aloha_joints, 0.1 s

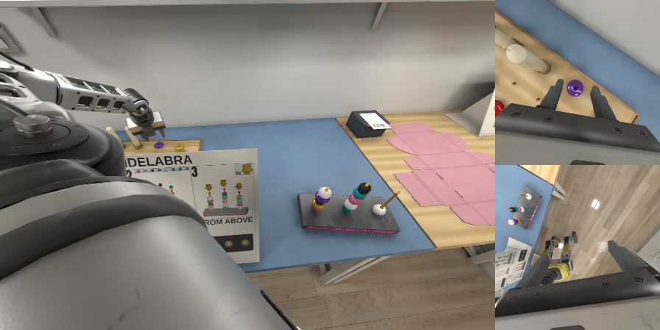R joints -9 137 38 86 -42 110 -154, 346 -313 523, 0 0 -100, 0 -100 0, 110. L joints 68 102 -104 81 -106 41 63, 246 722 63, 15 40 -90, 94 -35 0, 52. Torso joints 464. Base. Head 44 48. Camera 97 55 516, 48 47 -74, 70 -72 0
[1.194, 1.786, -1.823, 1.413, -1.843, 0.709, 1.092, 0.47, -0.155, 2.395, 0.666, 1.503, -0.725, 1.919, -2.694, 1.00, 0.464, 0.000, 0.000, 0.000, 0.769, 0.833]

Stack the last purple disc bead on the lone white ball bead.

[1.163, 1.738, -1.876, 1.373, -1.842, 0.635, 1.133, 0.47, -0.155, 2.395, 0.666, 1.503, -0.725, 1.919, -2.694, 1.00, 0.464, 0.000, 0.000, 0.000, 0.767, 0.832]
